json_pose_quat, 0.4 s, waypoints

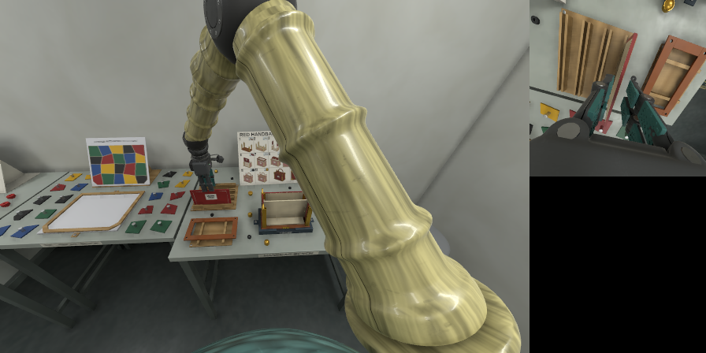R 789 61 147, 4 -1 -100, -98 21 -4, 24. Base. Camera 134 -23 649, 78 -21 -59, -26 -97 0
{"arm": {"position": [0.789, 0.061, 0.147], "rotation": [0.013, -0.630, 0.776, -0.017], "gripper": 0.024}, "base": [0.000, 0.000, 0.000]}

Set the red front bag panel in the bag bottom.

{"arm": {"position": [0.790, 0.061, 0.117], "rotation": [0.015, -0.630, 0.776, -0.020]}}
